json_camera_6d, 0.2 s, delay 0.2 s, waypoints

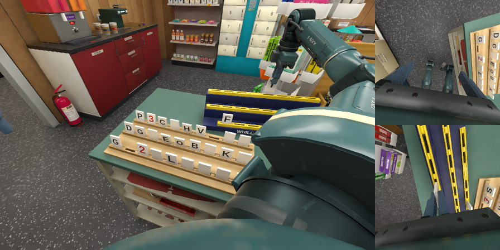R 365 -188 621, 1 72 69, -18 68 -71, 6. L -363 29 224, 0 75 66, 73 -45 51, 110. Base. Head -43 41. Camera 476, 0 -75 -66
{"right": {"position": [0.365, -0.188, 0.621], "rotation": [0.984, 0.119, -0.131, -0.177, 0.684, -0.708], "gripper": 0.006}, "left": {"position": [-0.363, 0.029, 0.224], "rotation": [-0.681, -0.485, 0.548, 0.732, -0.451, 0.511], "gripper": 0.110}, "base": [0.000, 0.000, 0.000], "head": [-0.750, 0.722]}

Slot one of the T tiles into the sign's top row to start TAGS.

{"right": {"position": [0.365, -0.185, 0.623], "rotation": [0.986, 0.107, -0.124, -0.163, 0.686, -0.709], "gripper": 0.000}, "left": {"position": [-0.363, 0.029, 0.224], "rotation": [-0.681, -0.485, 0.548, 0.732, -0.451, 0.511], "gripper": 0.110}, "base": [0.000, 0.000, 0.000], "head": [-0.750, 0.722]}
